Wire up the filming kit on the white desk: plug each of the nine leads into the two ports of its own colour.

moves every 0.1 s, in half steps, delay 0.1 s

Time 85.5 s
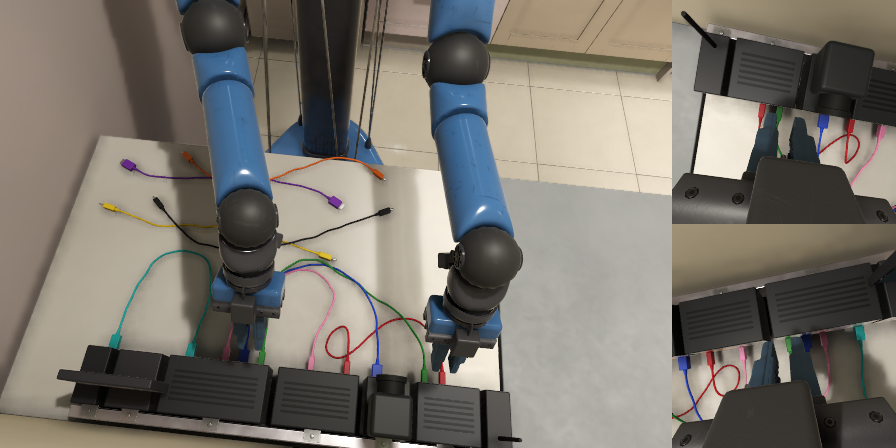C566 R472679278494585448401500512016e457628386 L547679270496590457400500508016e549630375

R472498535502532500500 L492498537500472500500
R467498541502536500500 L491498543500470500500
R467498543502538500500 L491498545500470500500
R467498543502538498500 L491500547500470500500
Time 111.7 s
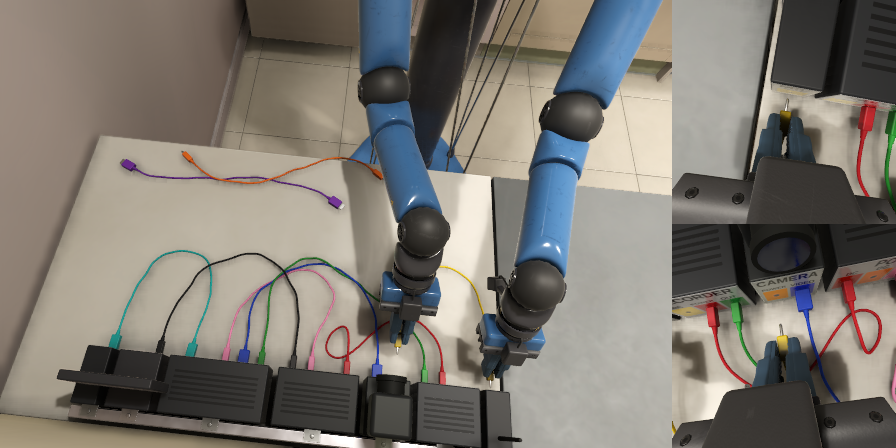C566 R535705284494584446400499510010e527667394 L578712271496590457400500510010e607657371

L499500492
L499500490
L498498486
L498498482
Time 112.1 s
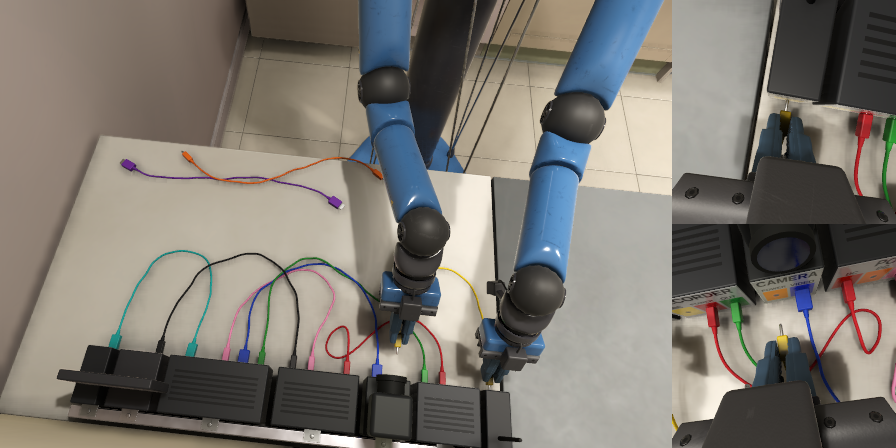C566 R535705284494584446400499510010e527667394 L577712269496590457400500510010e607655369

L498498480
L498498480
L499498478
L499498476
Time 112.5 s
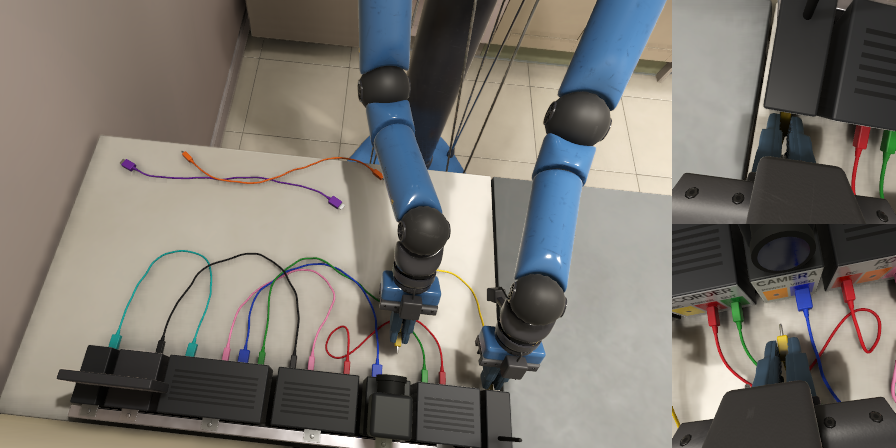C566 R535705284494584446400499510010e527667394 L577712266496591458400500510010e606650365

hold
L500498484
R499506494 L500498496
L502498504
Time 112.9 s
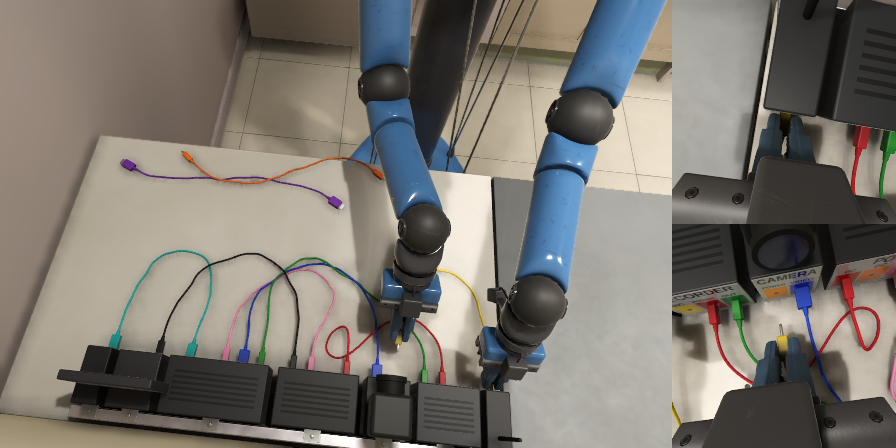C566 R535704285494584446400499510010e527667394 L577712266496591459400500510010e605649364

hold
hold
hold
hold
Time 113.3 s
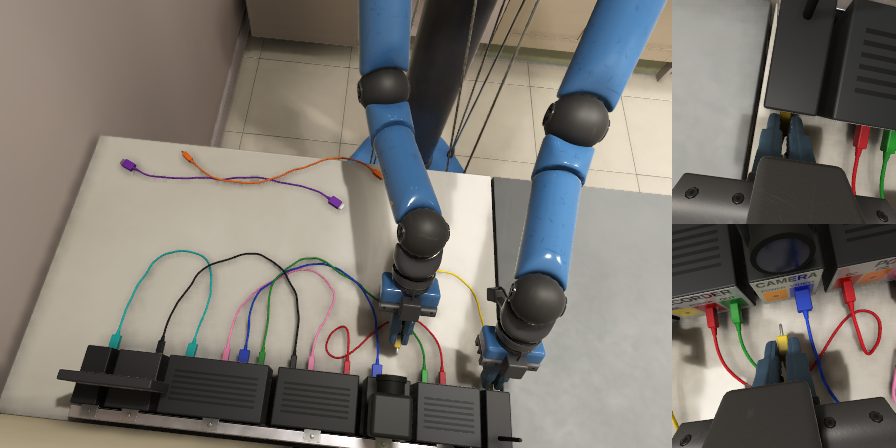C566 R534705284494584446400499510010e527667394 L577712266496590457400500510010e606652366

hold
L500498502500500500510
L500498502500500500506
hold
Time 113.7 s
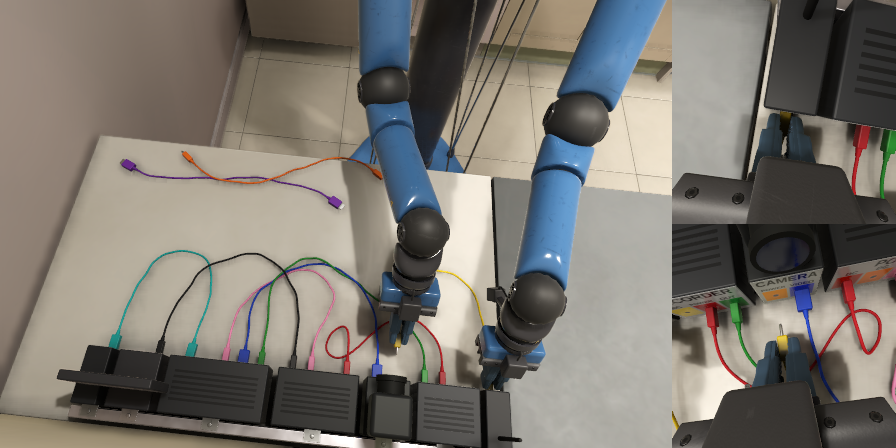C566 R534705284494584446400499510010e527667394 L577712266496590457400500510010e606652366

hold
R504500498 L500488502
R513500495 L500468502
R527498489 L506454505
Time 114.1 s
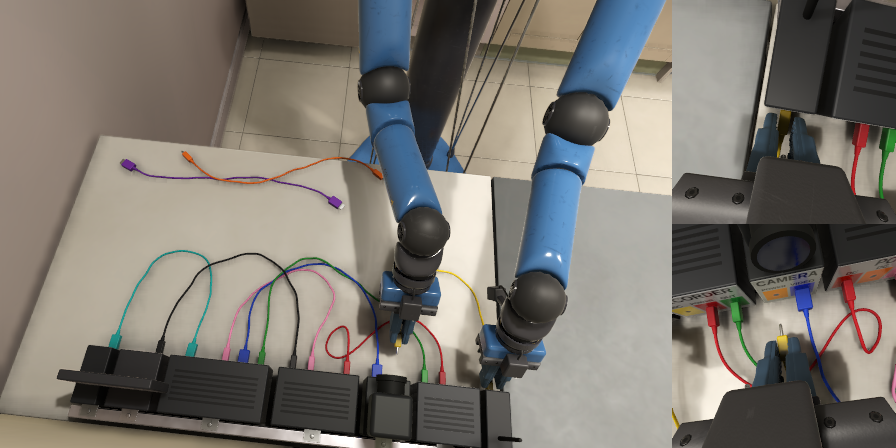C566 R535705284494584446400499510010e527667394 L577711266496590457400500510016e606652367

R544498483498500500500 L511452509
R555498478 L526460521498500500500
R561498475 L546478536
R563498475 L565494552496500502500
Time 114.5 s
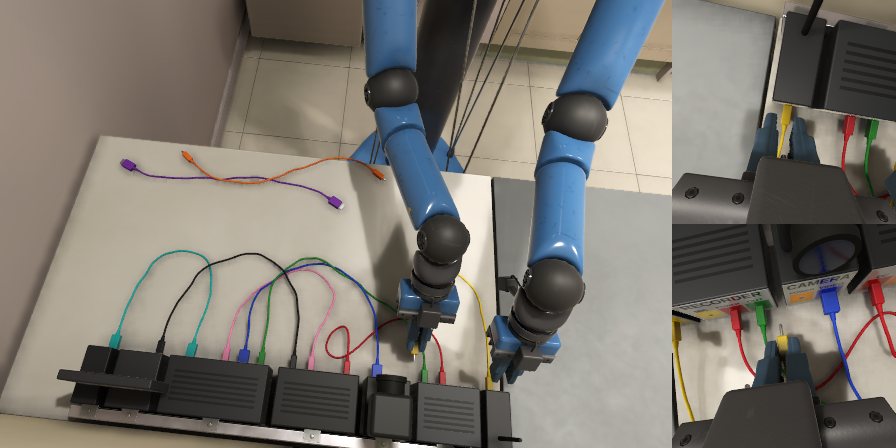C566 R544705280494584445401499510010e531664390 L579701269496590456400500510016e608656370

R563498475 L574498561
R559500477498500498500 L577500563496500500500
R555502480 L577502563496498500500
R540514484 L573502563496498500500
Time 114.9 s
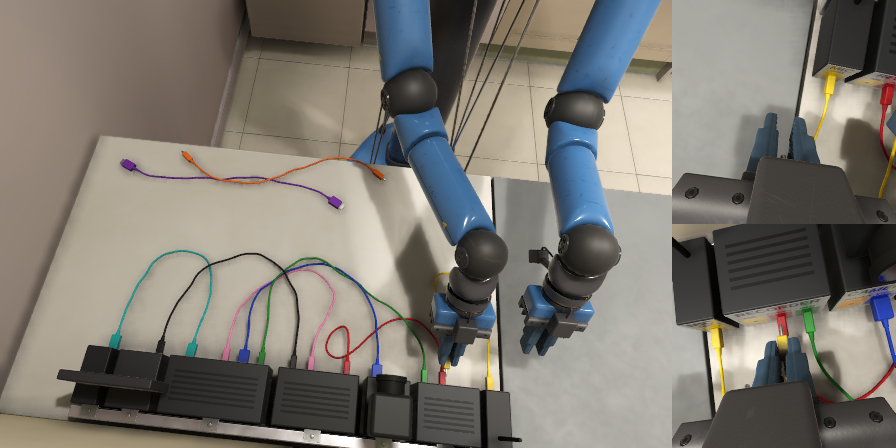C566 R558705274494583445401500510010e538658383 L595700281495588454400500510016e617667384

R525528491 L572500561496500500500
R513534495 L559500547496500500500
R504528498 L539502533498500500500
R500516500 L520502518
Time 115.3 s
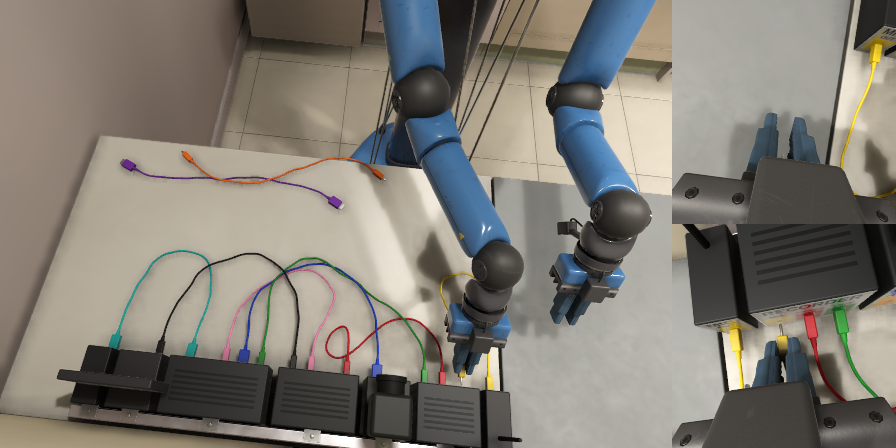C566 R564711272495583445401500510010e541654379 L610700294495587451400500509016e624674398

hold
L502500500
hold
hold
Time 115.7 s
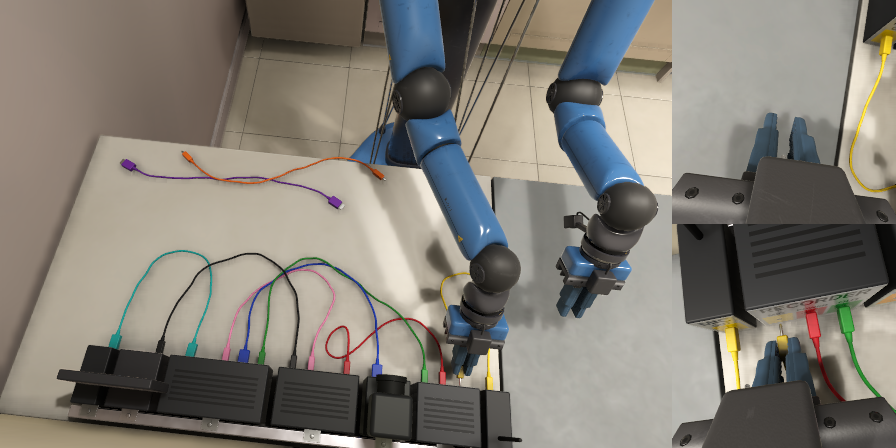C566 R564713272495583445400500510010e542653379 L613700296495587451400500510016e625675400

hold
R499498494
R497498488
R498500484
R498500482
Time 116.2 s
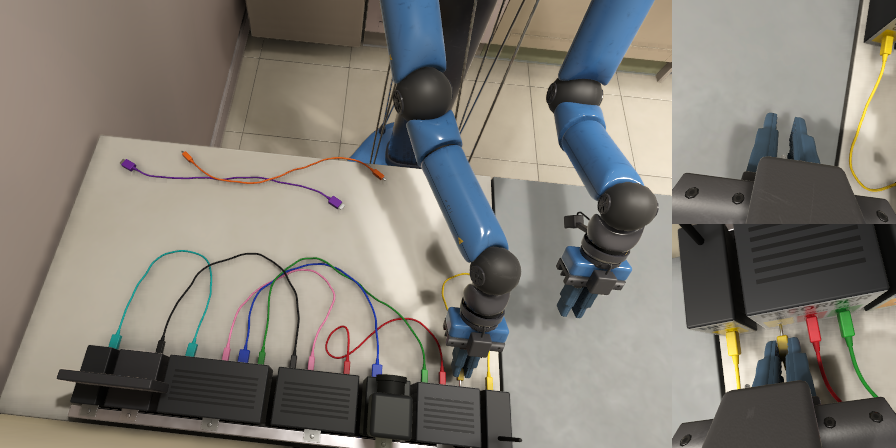C566 R564713270495583445400500510010e542652378 L613700296495587451400500509016e625675400

R498498482
R498500480
R497500475
R497500475
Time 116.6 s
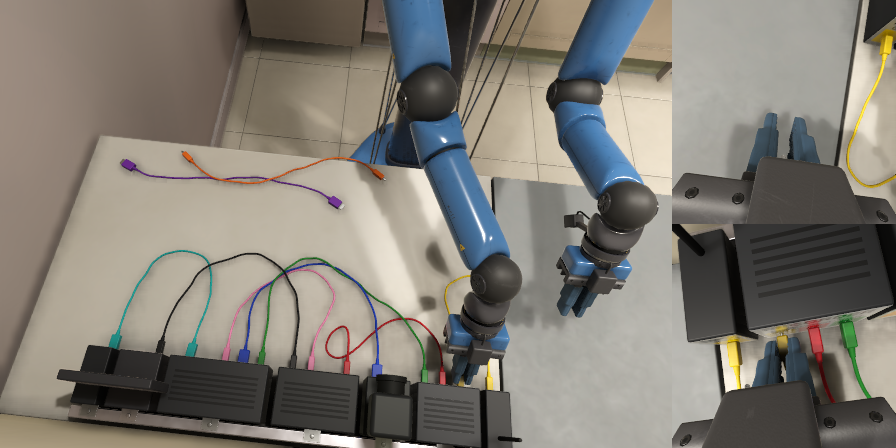C566 R564713267495584445401500510010e543647373 L613700296495587450400500509016e625675400

R497500475496500500500 L500502496500500500500
R497500477
R499500490
R500500502
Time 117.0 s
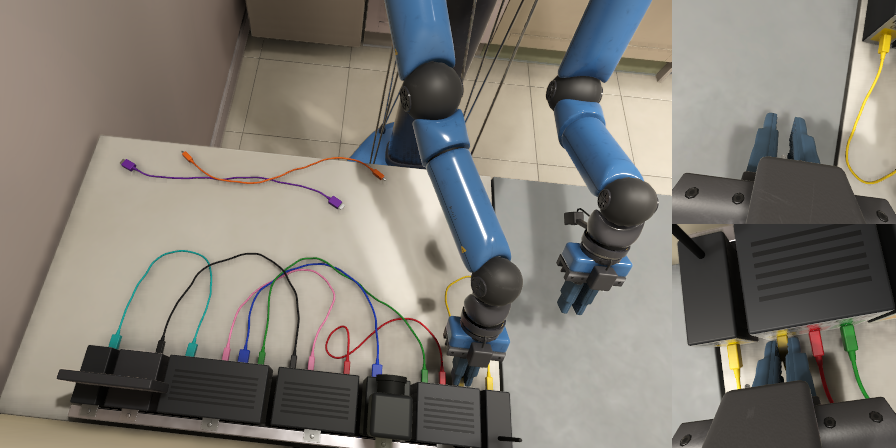C566 R563713267495584446400500510010e543645372 L613699297495586450400500509016e625675400

R500500504
hold
hold
hold
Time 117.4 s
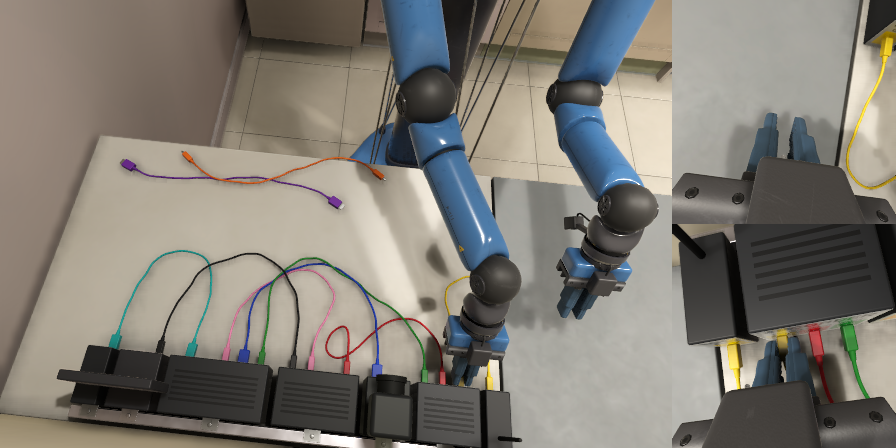C566 R563713267495583445400500510010e542649374 L613700296495587450400500509016e625675400

R500500500 B500500500
hold
hold
hold
R500500500500500500510
